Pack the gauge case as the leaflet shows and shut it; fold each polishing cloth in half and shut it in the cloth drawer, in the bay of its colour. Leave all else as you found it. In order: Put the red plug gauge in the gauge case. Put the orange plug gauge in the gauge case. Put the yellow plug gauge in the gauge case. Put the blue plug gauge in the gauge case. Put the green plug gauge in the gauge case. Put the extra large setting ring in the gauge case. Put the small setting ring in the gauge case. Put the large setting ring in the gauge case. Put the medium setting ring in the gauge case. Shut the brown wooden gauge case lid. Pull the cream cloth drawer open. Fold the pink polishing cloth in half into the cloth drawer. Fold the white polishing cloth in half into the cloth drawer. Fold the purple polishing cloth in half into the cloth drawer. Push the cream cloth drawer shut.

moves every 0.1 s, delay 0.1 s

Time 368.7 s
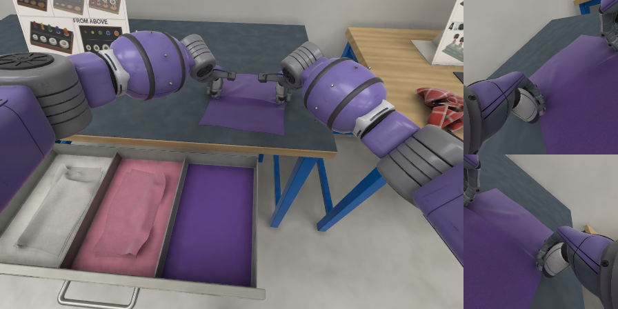C555 R539612377503600502510498599000t517548617i521555622m504562623r488563622e569563284 L488612383497600503483503401000t517455619i521442623m504441622r487439622e439546301 E506554

Rt500496503i499498500m500499501r500495500 Lt499505503i500501501
Rt499480507i500512504m500506503r500505500 Lt499505502i500500501r500503500
Ri500514504 Lt499504502r500503500
Ri500516503m500507502 Lm500500501
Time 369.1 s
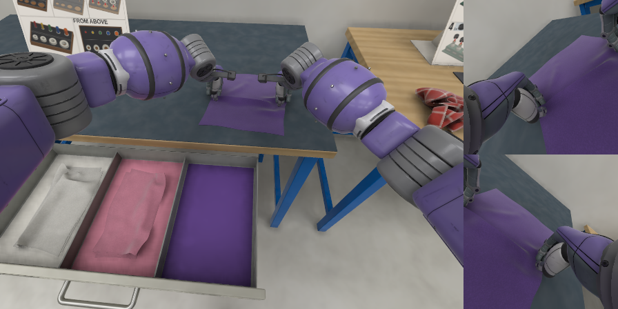C555 R539612377503600502510497599007t516538622i521558624m504561624r488562622e570563284 L488612384497600503483503401003t516461622i521443624m504441624r487443622e439546301 E506554

Rt499491502i500512502 Lt499511502i500491501m500494501r500491500
Rt499491501i500508501m500501500 Lt499513502i500489502r500492500
Rt499491501 Lt499514502i500488502m500493501r500492500
Rt499491501i500504500 Lt500513502i500491502m500495501
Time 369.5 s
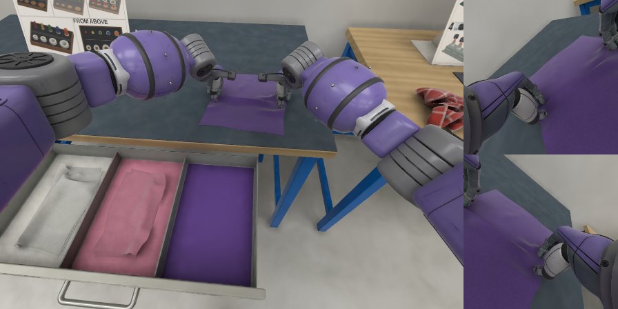C555 R539612377503600502510497599021t515531624i521569626m504566625r488566622e570563285 L488612384497600503483503401014t515466623i521437625m504436625r487437622e439546301 E506554

Rt500492501i500503500 Lt500511502i500492501m500498500r500498500
Ri500502500 Lt500510502m501500500
Rt499492502i501500500 Lt500509502m500501500
Ri500499500 Li500498500
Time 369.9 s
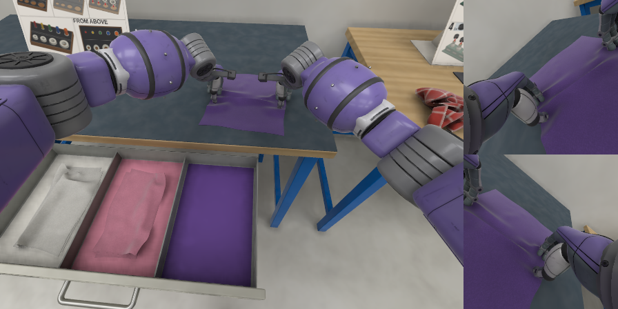C555 R539612377503600502510497599024t515529623i521570626m504566625r488566622e570563284 L488612384497600503483503401024t515471624i521430626m504434625r487434622e439546301 E506554

Rt499492502i500498500 Lt501509501i500500501
Ri500496500 Li500502500
Li500504500
Rt499491502 Li500505499
Ri500499500 Li500505499
